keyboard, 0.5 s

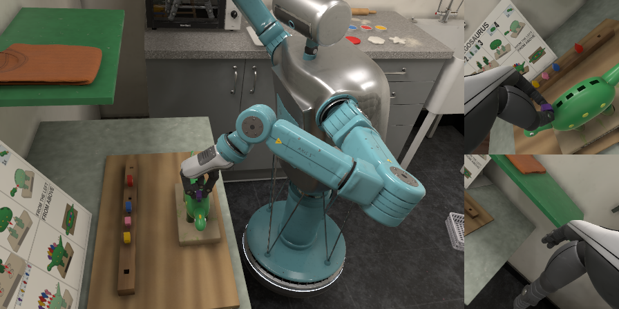R -88 373 1074, 0 100 0, -97 0 -25, 96, tips 15 -12 123, 21 106 124, 4 106 125. L -27 585 568, 0 100 3, 98 -1 22, 1, tips 15 -35 124, 16 -57 125, 6 -44 64. Base. Camera 720, 5 63 77, 100 -8 0

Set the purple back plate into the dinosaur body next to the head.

L> z5 thumb -1 12 2 index -1 -10 2
